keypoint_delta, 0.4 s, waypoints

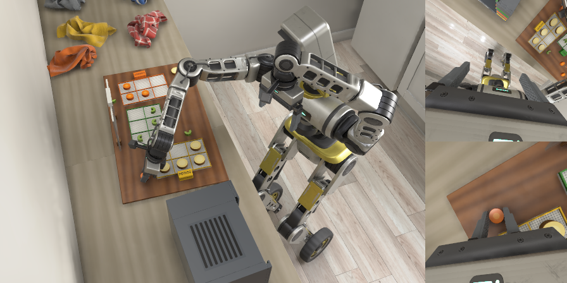R -253 1303 899, -41 91 0, 0 0 100, 31. L 178 901 826, 0 100 0, -64 0 77, 110. Base. Camera 1330, 0 78 63, 100 0 0

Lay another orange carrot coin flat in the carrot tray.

R498462530498500505498501496 L500500500 B499500500
